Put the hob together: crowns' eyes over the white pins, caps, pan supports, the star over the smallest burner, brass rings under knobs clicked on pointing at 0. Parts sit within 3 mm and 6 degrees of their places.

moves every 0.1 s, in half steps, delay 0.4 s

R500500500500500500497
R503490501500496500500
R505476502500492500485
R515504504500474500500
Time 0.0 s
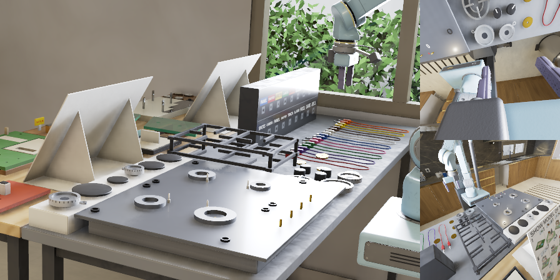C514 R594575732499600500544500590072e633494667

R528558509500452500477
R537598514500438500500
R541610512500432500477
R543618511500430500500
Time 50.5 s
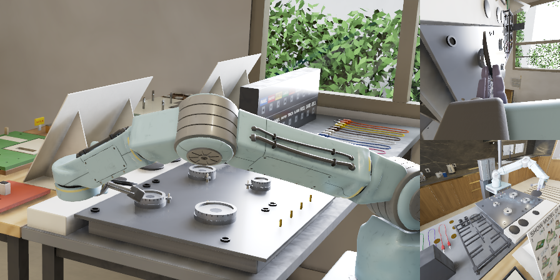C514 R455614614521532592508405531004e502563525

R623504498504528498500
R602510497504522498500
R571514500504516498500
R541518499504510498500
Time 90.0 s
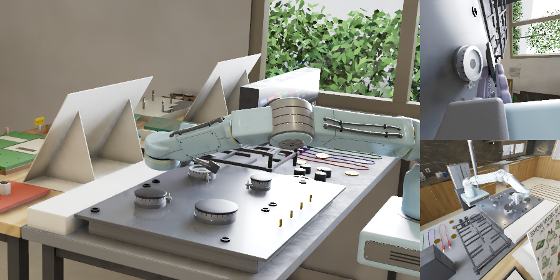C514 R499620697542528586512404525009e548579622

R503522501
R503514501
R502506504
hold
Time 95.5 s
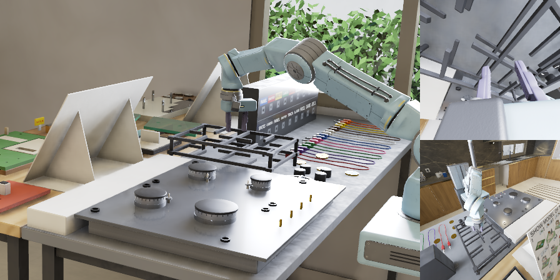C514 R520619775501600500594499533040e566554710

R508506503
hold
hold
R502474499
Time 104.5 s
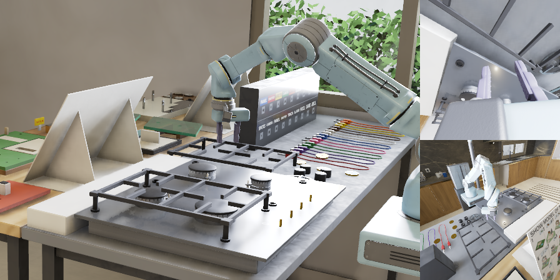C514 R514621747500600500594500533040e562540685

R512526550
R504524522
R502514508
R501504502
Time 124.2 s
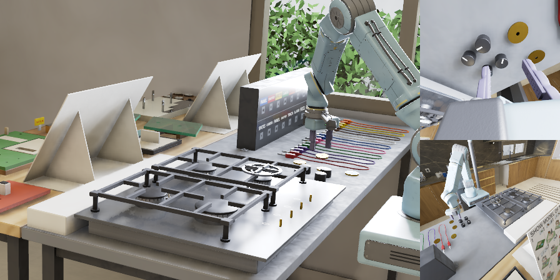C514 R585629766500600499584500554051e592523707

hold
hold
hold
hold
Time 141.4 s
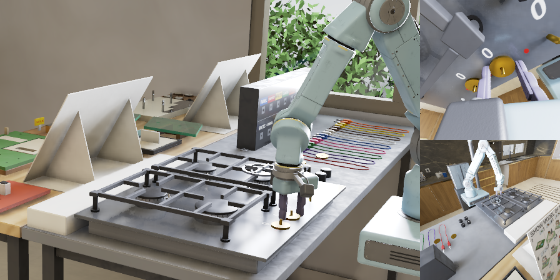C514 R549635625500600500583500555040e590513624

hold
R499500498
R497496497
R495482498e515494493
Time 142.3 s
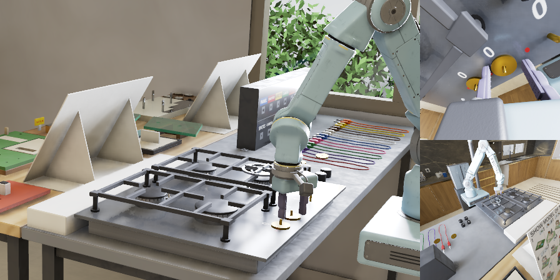C514 R549633625500600500583500556050e592513623

R521466616
R520486621
R519496621
R520498625
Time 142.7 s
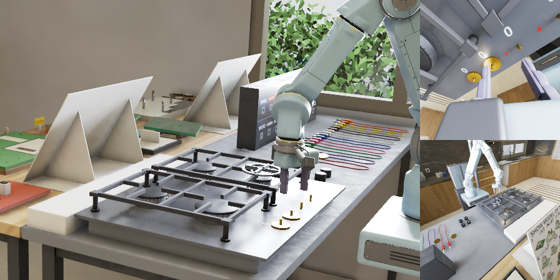C514 R550621636499600500583500556050e600505632

R522500624499500498500
R521502622
R519502621
R520500621
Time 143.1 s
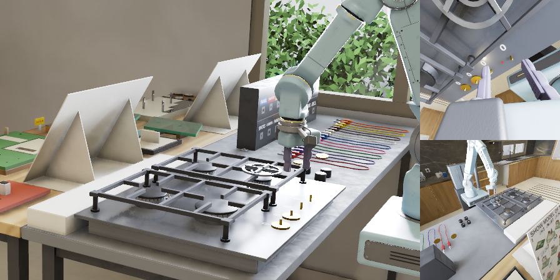C514 R554616663499600500583501556050e603502646

R519500623502500499503e478512552
R519500621502500499503e477516555
R519500623e478520563
R522500624e483522567
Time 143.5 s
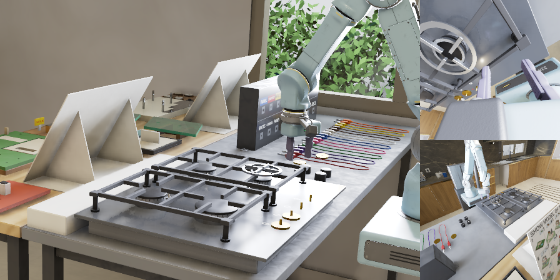C514 R559616690500600499583500556050e600502658

R520500621e484526569
R519500623e484530571
R519504623500500500500
R520510621
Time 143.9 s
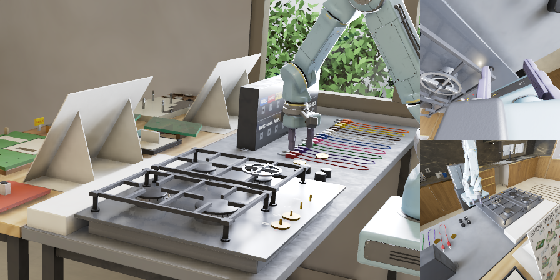C514 R563616717500600500583500556053e595506672

R520522621
R520534619
R517546613
R516556607
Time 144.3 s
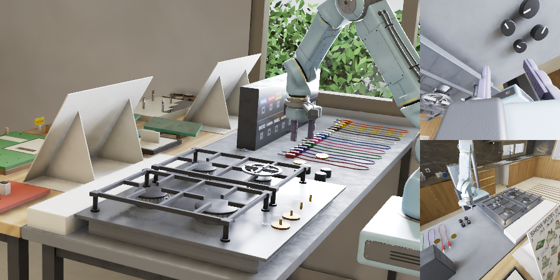C514 R567616744500600500583500556053e592512687

R517560598
R514560588
R509550566
R503540534
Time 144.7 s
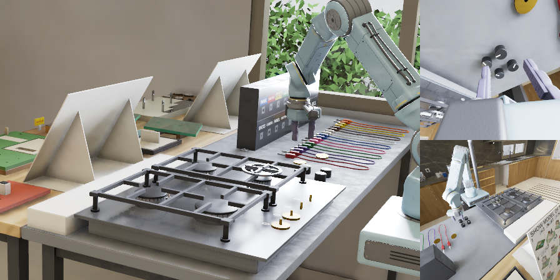C514 R571623770500600500583500556053e590525707

R501528513
hold
hold
hold
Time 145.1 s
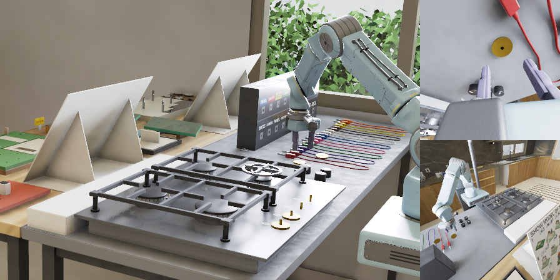C514 R574635789500600500583500556053e590540723

hold
hold
hold
hold
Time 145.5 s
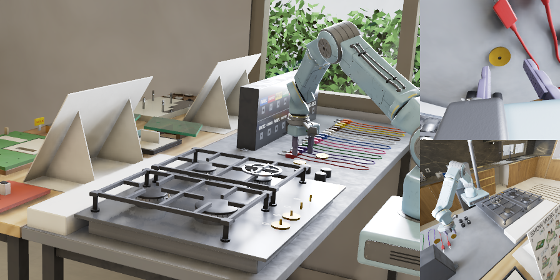C514 R574639791500600500583500556053e590543725

R496518500
R493534499
R495538498
R500528500500500500460
R503514501500500500460
R503504503500500500460
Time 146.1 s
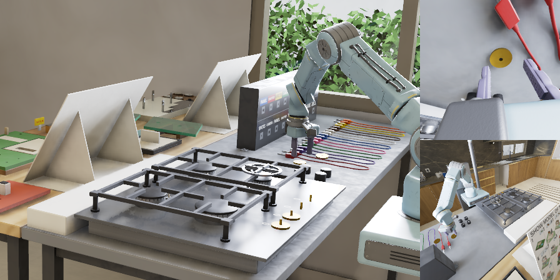C514 R574641791500600500583500556053e589543725

R503500501500500500460
R501500502500500500490
R500500500500500500490
R500500500500500500490
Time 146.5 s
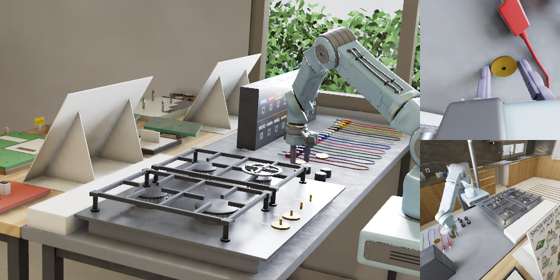C514 R573646791500600500583500556041e588547727

hold
hold
R499474494
R498448481e496462471
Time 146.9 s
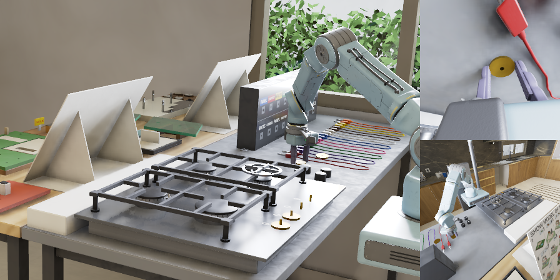C514 R574646791500600500583500556040e588547727

R494432450
R488428422
R487422405
R487420396
R487430387
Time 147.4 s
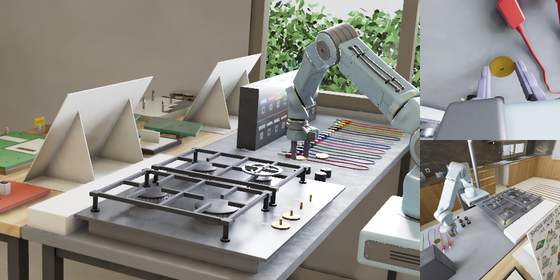C514 R574641789500600500583500556040e588543724

R485442381
R484458375
R483470371
R484484369
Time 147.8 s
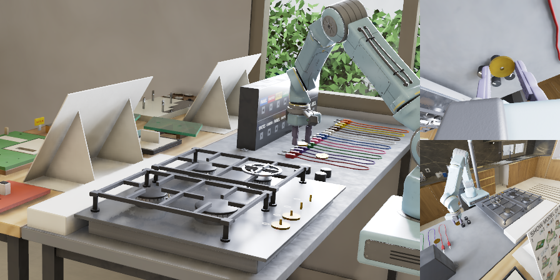C514 R571624770500600500583500556040e589525707

R484494369
R483500367
R482500370
R481500368
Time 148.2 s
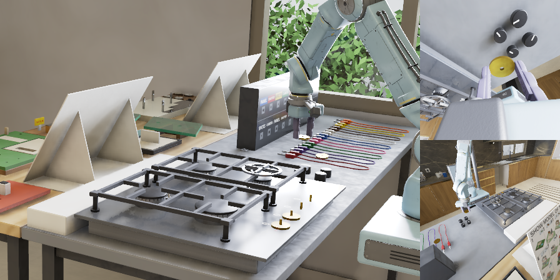C514 R568615743500600500583500556040e594511687

R483500367
R482500370
R482500370
R483500371e521494440
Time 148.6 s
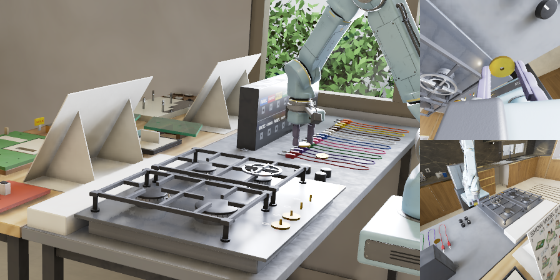C514 R565614714500600500583500556040e599504670

R482500370e518496439
R481502368
R483506371
R485514381
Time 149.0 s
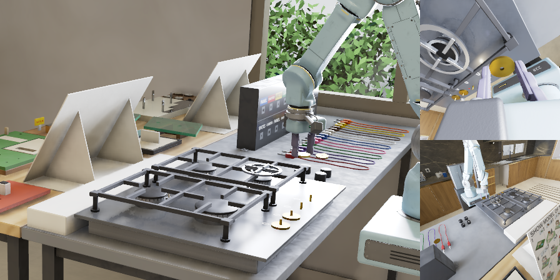C514 R561614686500600500583500556040e604500657

R487520400501500502500
R491526434
R497528466
R499520487
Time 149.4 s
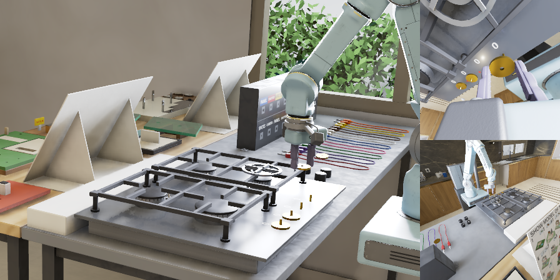C514 R558615657501600500583500556040e607500644

hold
hold
hold
hold
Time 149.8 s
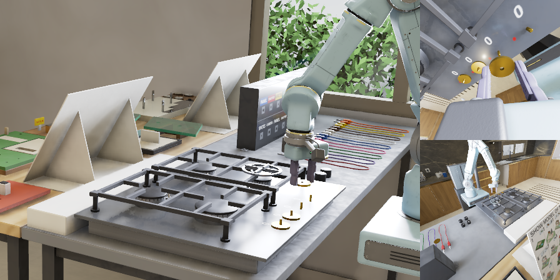C514 R556620641500600501583500556040e604503636

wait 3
R503518501
R504538500
R503540501
R502530499
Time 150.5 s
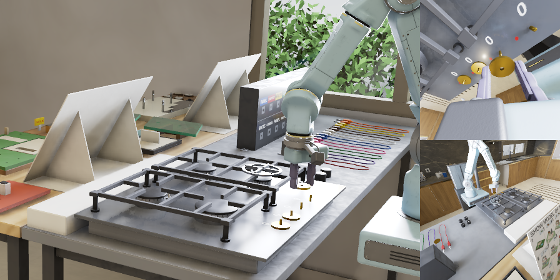C514 R556621641500600500583500556040e603503635

R502526499
R500526500
R500526500
R500522500
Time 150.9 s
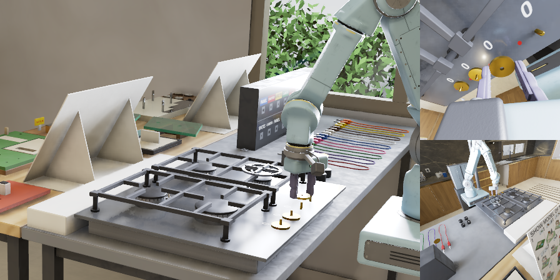C514 R557628641500600500583500556040e598506635

R500514500
hold
hold
R500500500500500500510
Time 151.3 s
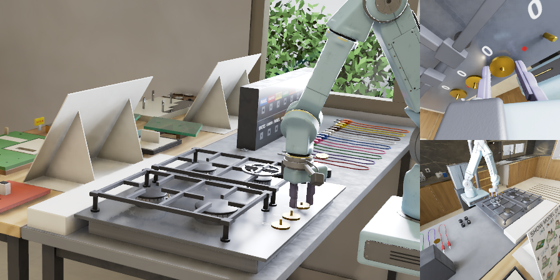C514 R557633641500600500583500556040e592509634

hold
hold
hold
hold
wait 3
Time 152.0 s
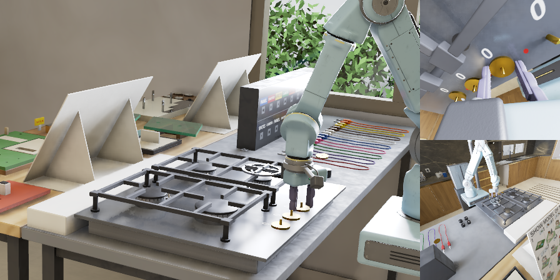C514 R557635641500600500583500556039e591510634

hold
R497496497
R494490496
R496470502
R501450517500502500500
R506440550500506500500
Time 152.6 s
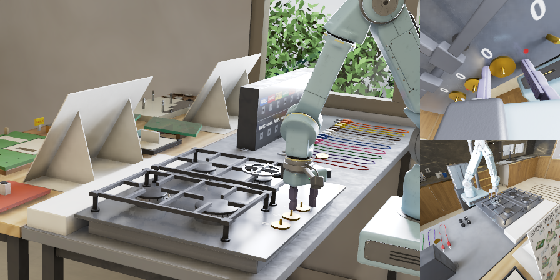C514 R557634641500600500583500556050e591510634

R511442585500510500500
R519456612500512500500
R526472623500512500500
R527488626499514498500
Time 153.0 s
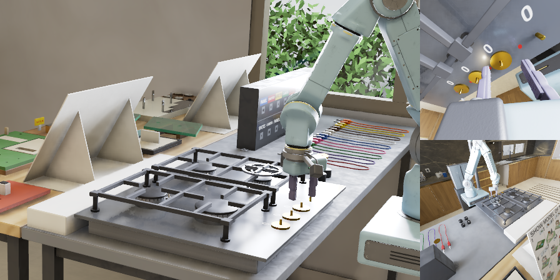C514 R556627643500600500584500555050e596507635

R531496629499514498500
R530500627500514500500
R533500628500514500500
R532500626502514499500e480510553
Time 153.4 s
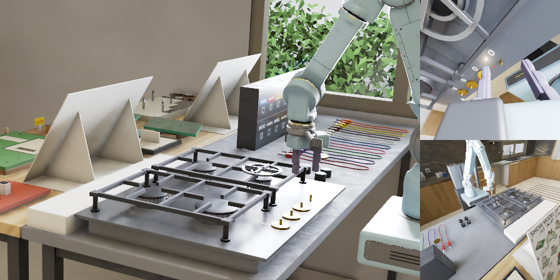C514 R560618668500600500588500547050e604501647

R531500624502514499500e478514552
R528500623500514500500
R530502627500514500503
R531502629502514499500
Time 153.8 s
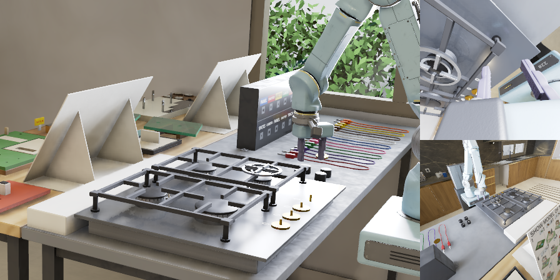C514 R567618696500600499593500538050e602501660

R529500625502514499500
R528500623500514500500
R528500628500514500500
R528500628502514499500
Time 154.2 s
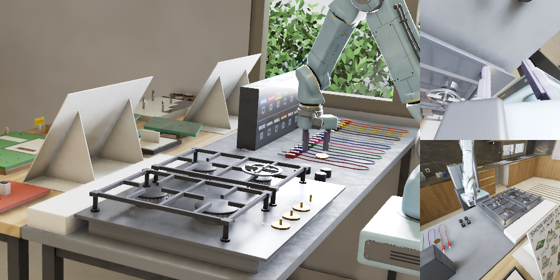C514 R573618724500600499596500527053e598505674

R528500628503514501500
R528502628501514502500
R528504628500514500500
R527514624500514500500
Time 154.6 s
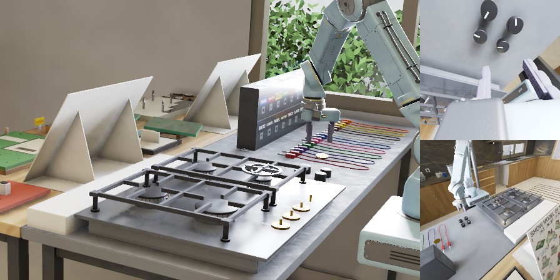C514 R579618752500600499598500517053e594512690

R526528623502512499500e501578588
R526544618502512499500e503590589
R523554613501510502500e512598589
R520556601501508502500e520596581
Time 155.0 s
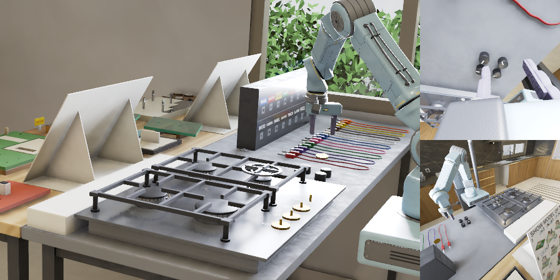C514 R585619780500600499600500507053e594523709

R519556588502508499500
R511548557
R504538527501502502500
R498522510501502502500
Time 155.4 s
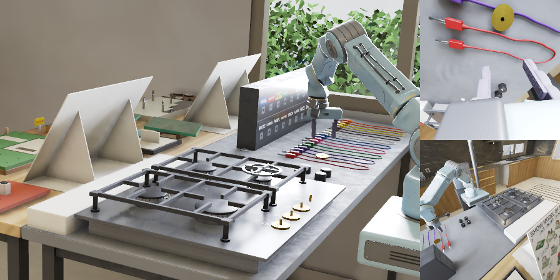C514 R591628805500600499600500499053e595542729

hold
hold
hold
hold
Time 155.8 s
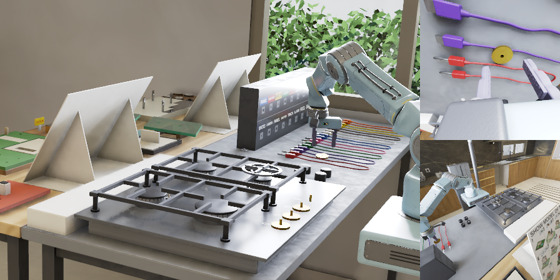C514 R593638816500600499600500496053e599558740

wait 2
R502518499512500497500
R502534499521500493500
R499538498517500494500
R503532501510500498460
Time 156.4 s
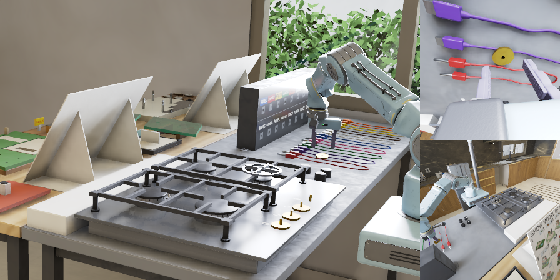C514 R593638816500600500600500495053e599559740

R505518502505500497460
R504506500502500499460
R502500499500500500460
hold
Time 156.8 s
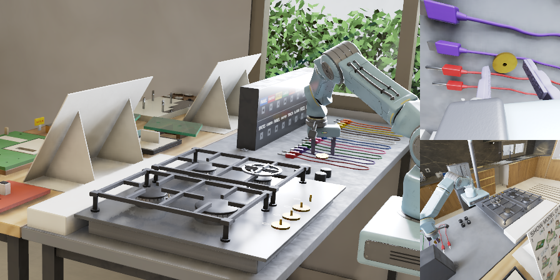C514 R593644816503599511600497495053e595558738

hold
hold
R499476494
R496450482500498500500
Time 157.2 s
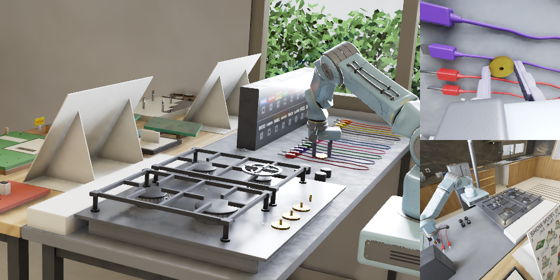C514 R594646816504599512600497495038e595558738

R492432453498494501500
R484428423498492501500
R480422404498492501500
R480426399496490500500
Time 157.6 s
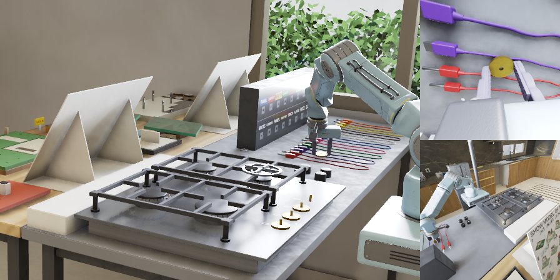C514 R594643815504599512600497495037e595557737

R478436391496488500500
R476448386496488500500
R473464380496488500500
R473478376496488500500e500442410
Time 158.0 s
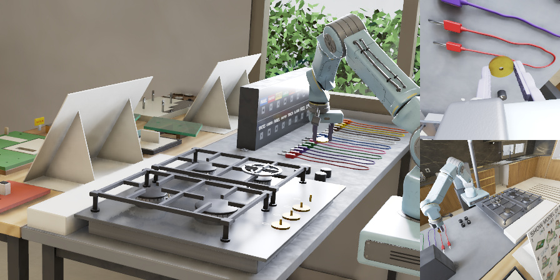C514 R591627798502599512600498501037e593538724

R474490373496488500500
R474496371496488500500
R474500371496488500500
R473500374497486499500
